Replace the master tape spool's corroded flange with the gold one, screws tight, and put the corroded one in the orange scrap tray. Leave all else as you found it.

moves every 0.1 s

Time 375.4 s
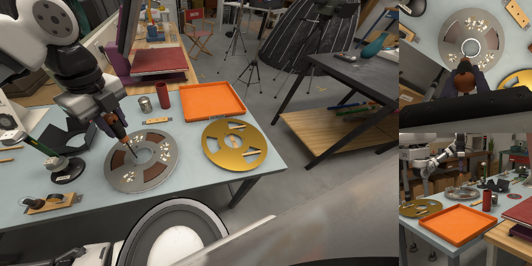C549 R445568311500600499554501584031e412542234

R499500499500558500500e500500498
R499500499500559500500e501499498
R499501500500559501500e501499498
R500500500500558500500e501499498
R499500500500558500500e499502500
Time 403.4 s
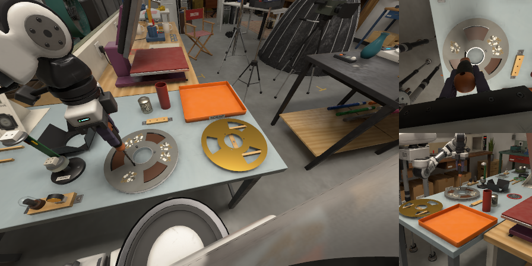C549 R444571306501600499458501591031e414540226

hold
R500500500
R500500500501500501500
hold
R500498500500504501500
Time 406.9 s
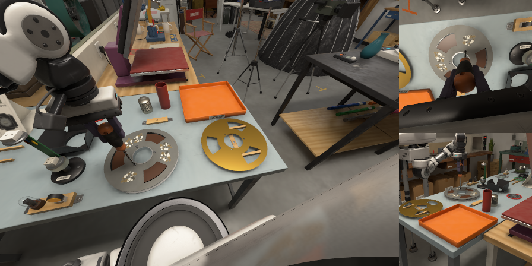C549 R443571307500600501409500458031e414541226

R499502500500442499500e503496497
R499502499500441499500e500501498
R500502499500441499500e501500498
R500502499500441499500e500502499
R500502499500441499500e499502499
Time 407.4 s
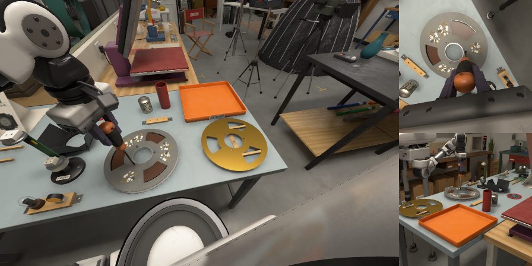C549 R442571306499600500489500401031e415539225

R500502499501442499500e500501498
R501502499501442499500e499502499
R501502500501441499500e499503499
R501502500501441499500e499503500
R501502500501441499500e499503499
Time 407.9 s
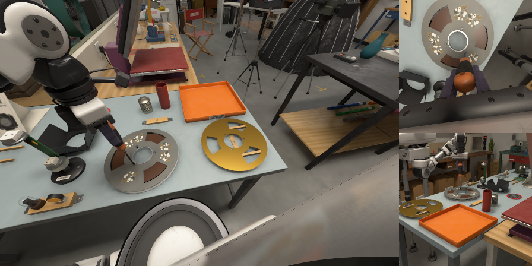C549 R442571306499600499579500439031e415539224

R502502500501441500500e499502499
R502502501501441500500e499502500
R501502501501442500500e500501499
R501502501501442499500e499503500
R501502501502441500500e498504500
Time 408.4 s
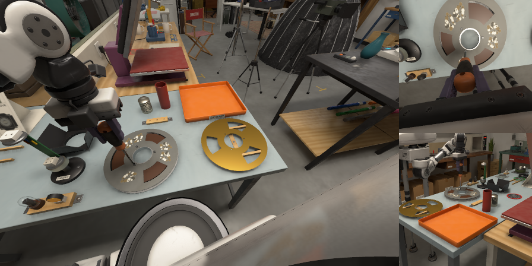C549 R443571305500600499597501526031e415539225

R501502502501441500500e498503501
R501501502501441500500e500500500
R500501502501441500500e499502501
R500501502501441500500e498503501
R500501502501441500500e498503501
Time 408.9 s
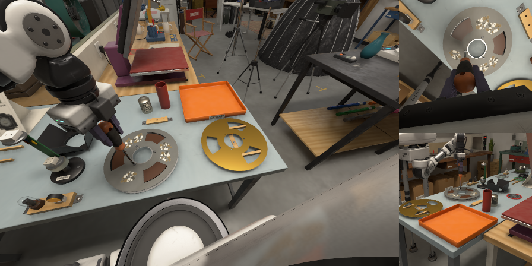C549 R443571306501600499517501599031e415539225

R500500502501441501500e500499500
R500500501501454501500e500500500
R499500501500476500500
R499500500500493500500
hold
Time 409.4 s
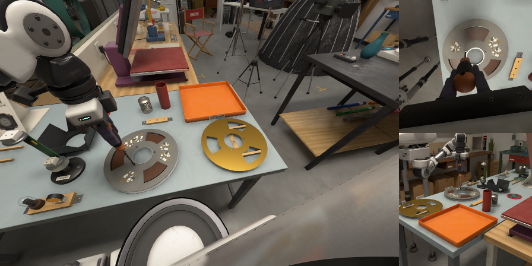C549 R443571306501600499456501590031e415539226

hold
hold
R500496500500507501500
R500492500500516501500
R500493500500533501500e493510508
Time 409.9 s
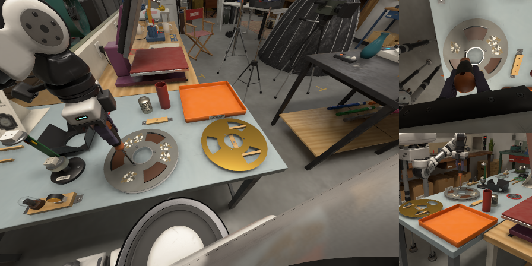C549 R443570306500600499461501592031e414540227

R500497499500548500500e496506504
R500499499500557500500e497505501
R499500498500558500500e500501499
R499500499500558500500e499503500
R499500499500558501500e500501499
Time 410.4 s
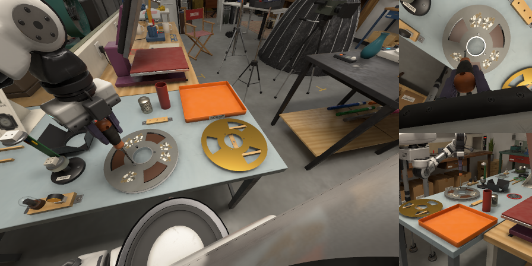C549 R443569306500600500555500583031e413542228

R499500500500558501500e501498498
R499500500500558500500e503496497
R499500500499558500500e501499499
R499500500500558500500e501500499
R499499500500558500500e499502501
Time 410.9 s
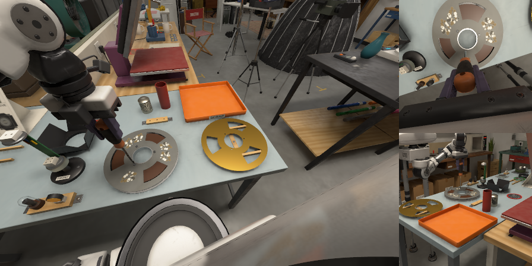C549 R443569306500600500600500496031e413542227

R499499500500558500500e499501500
R499500501500558501500e499501502
R499500501500558501500e500500501
R500500501499558500500e500499500
R500500501499559500500e500499501
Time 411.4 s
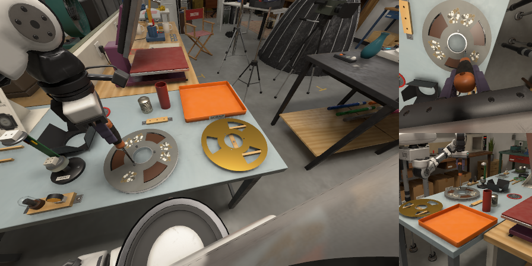C549 R442569306500600500548500412031e413542227

R500500501500559500500e501498500
R500500501500558500500e499502501
R500499501500558500500e500500501
R500500501500558501500e499501502
R501500501500558501500e500499501
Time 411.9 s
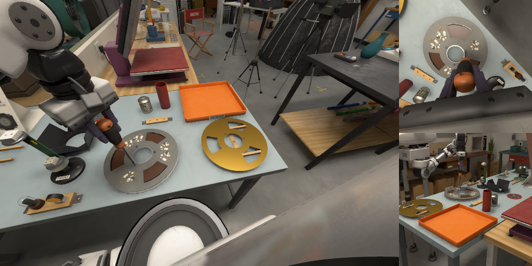C549 R442569307500600500449500414031e413543228

R501501500500558501500e501498500
R501501500499558500500e500499500
R501501500499553500500e497504503
R501504501500529500500
R500507500500499500500
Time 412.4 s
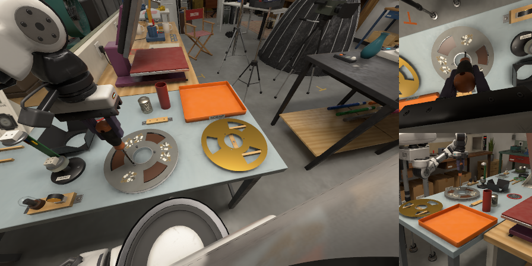C549 R443570307500600500401500484031e412544229

R500506500500470500500e510484487
R499502499500452500500e510484488
R499501499500444500500e506492494
R499501500500442499500e502498497
R499501499500442499500e500501499
